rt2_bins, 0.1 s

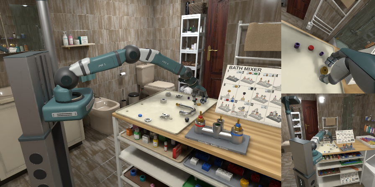R 807 196 905, 0 0 -100, 97 23 0, 38, tips 15 20 125, 24 73 125, 6 73 125. Base. Camera 357 -923 1359, 6 95 -31, 100 -8 -4

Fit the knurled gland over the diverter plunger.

0 128 128 128 128 128 128 155 128 128 128 128 128 128 128 128 128 128 128 128
